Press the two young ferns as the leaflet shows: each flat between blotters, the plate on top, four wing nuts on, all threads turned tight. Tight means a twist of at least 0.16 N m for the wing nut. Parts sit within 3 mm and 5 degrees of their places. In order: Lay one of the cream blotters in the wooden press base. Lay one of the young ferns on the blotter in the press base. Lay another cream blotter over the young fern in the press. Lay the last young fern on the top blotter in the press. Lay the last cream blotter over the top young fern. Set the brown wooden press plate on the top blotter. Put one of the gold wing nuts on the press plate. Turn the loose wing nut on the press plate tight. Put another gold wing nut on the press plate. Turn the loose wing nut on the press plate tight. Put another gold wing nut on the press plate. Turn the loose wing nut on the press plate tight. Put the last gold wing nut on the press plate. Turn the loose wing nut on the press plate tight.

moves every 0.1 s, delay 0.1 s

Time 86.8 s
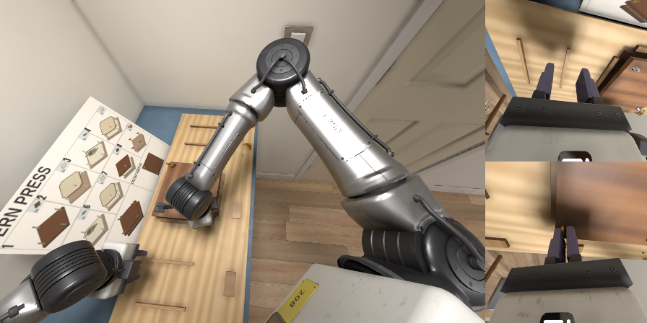C562 R472632274500600500491500600007e521554330 L430626241500600500508500600040e381566177

R500500500500530500497
R500500500500519500506
hold
R501500500500505500500
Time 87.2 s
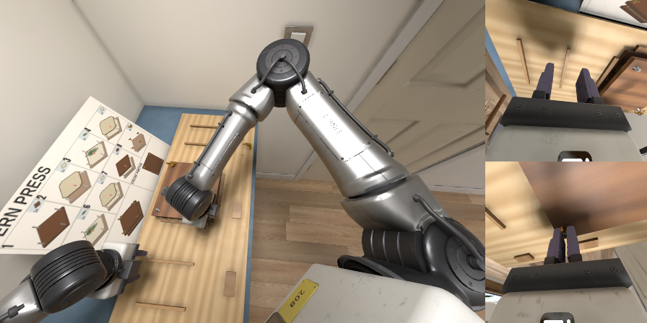C562 R471632274500600500523500597008e521554330 L430625241500600500508500600040e381566177

hold
hold
hold
R501500500500502500511
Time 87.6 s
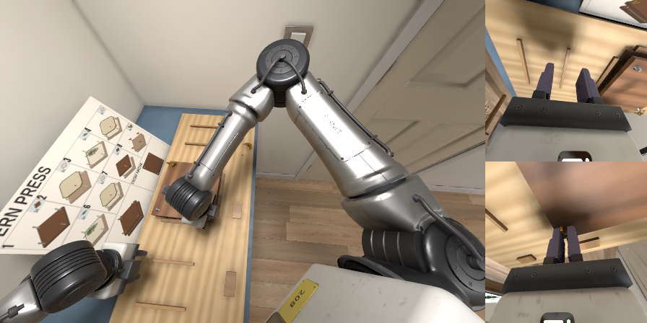C562 R471632274500600500526500597009e521554331 L430625241500600500508500600040e381566177

hold
hold
hold
R500496501500500500532
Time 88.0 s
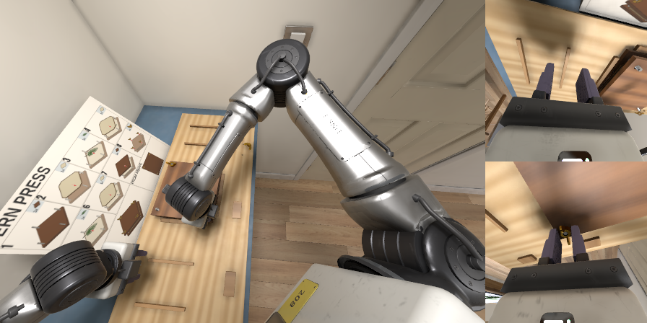C562 R472632274500600500527500596020e521554331 L430625241500600500508500600040e381566177

R501490502
R504486510500503500500
R508486524499508500500e525488509
R512490539500513500500
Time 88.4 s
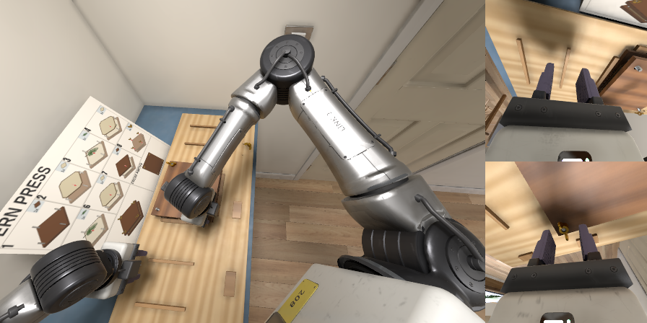C562 R473627279500600500532500595052e527551333 L430625241500600500508500600040e381566177

R516496552500518500500
R518501558500520500500
R519504560500521499500
R519506560500521499500e545504509
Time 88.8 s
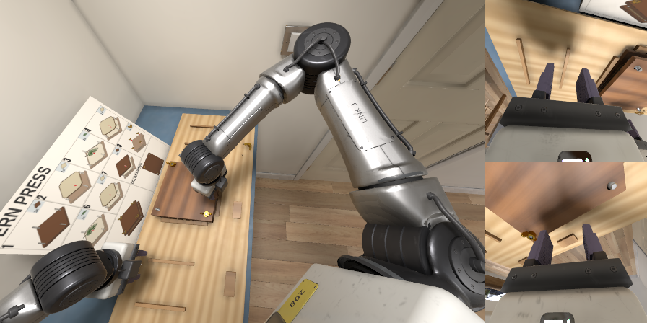C562 R479626299500600500554500584052e548551339 L430625241500600500508500600040e381566177

R519507561500521500500e542504506
R519507561501521500500e538506504
R519507560501521500500e532506502
R519507560500521500500
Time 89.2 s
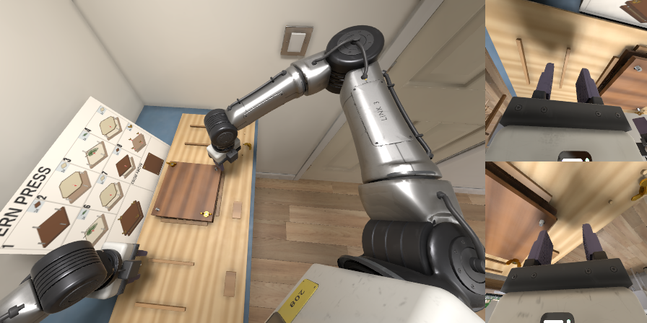C562 R488629325500600500578500563052e564554341 L430625241500600500508500600040e381566177

R519507560500520500500
R519509560501520500500
R518508560501521500500
R518508560500521500500e507506500
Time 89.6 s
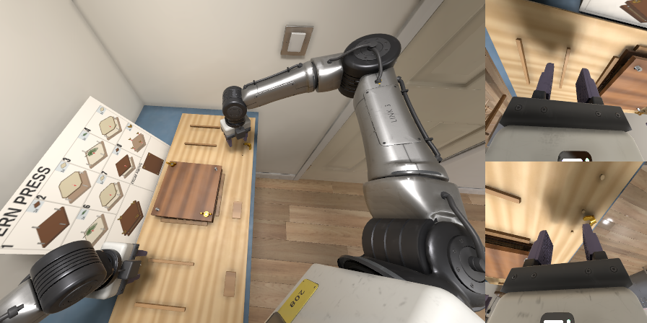C562 R496632351500600500593500537052e573558341 L430625241500600500508500600040e381566177

R518508560500521500500e500507501
R516507553501518500500e498508501
R512505538501513500500e496506501
R506502522501507500500
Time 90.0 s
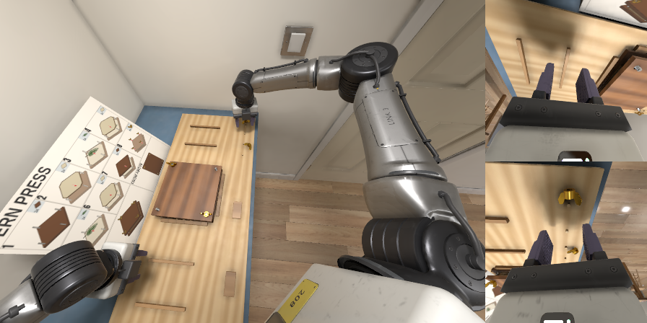C562 R504635374500600499600500509052e572561341 L430625241500600500508500600040e381566177

R501501509501503500500
hold
hold
hold
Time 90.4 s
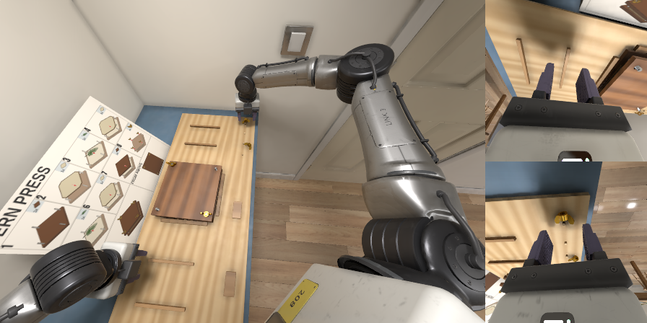C562 R504636378500600500600500504052e572561341 L430625241500600500508500600040e381566177

hold
R500508500
R500517500500501500500
R500522500
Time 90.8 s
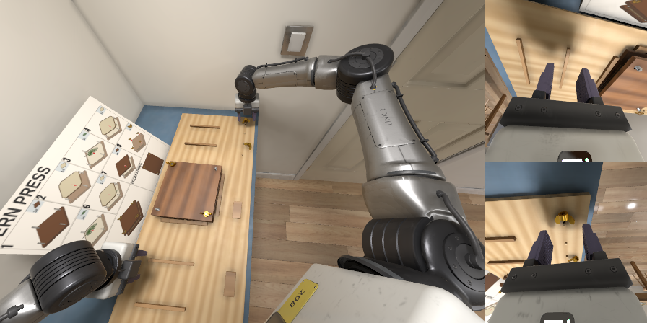C562 R504638378500600500600500504052e571563342 L430625241500600500508500600040e381566177

R499520500
R499515500
R500509500
R500504501
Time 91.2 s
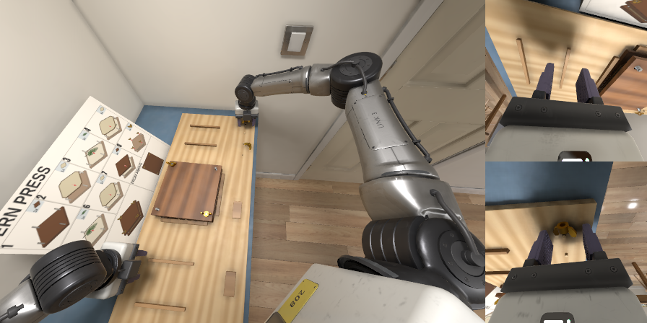C562 R504646378500600500600500504052e570566342 L430625241500600500508500600040e381566177

hold
R500500500
R500500500500500500477
hold
hold
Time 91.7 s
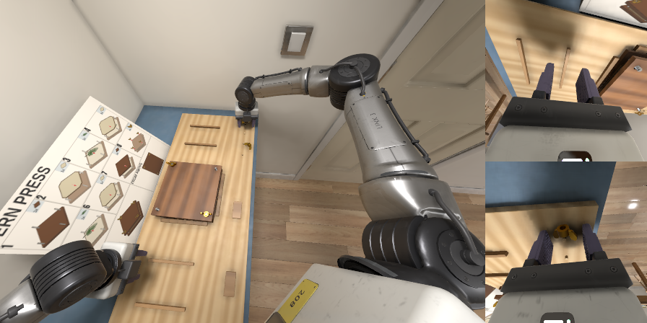C562 R504646378500600500600500504052e569567342 L430625241500600500508500600040e381566177

hold
hold
hold
hold
R500500500500500500492
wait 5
R500493500
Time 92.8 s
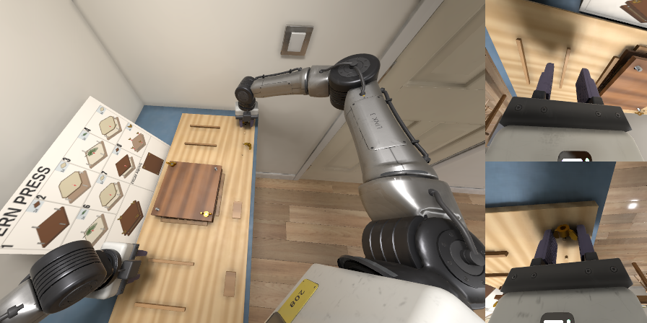C562 R504646378500600500600500504036e569567342 L430625241500600500508500600040e381566177

R500484499
R499477497499500500500
R496476493497500500500e502486499
R490479484494500500500
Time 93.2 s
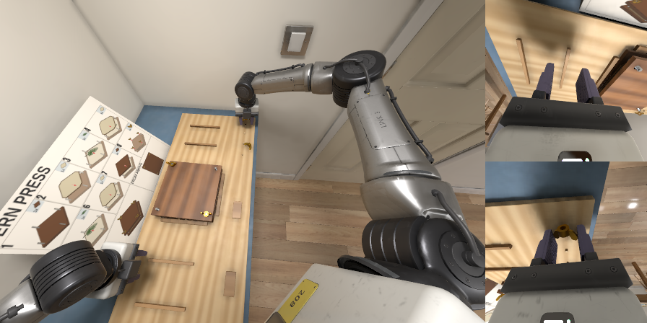C562 R504639377500600499600500504036e571562342 L430625241500600500508500600040e381566177

R484483474490500499500
R479487465487501499500
R476490460484501499500
R475492457483500499500e484502500
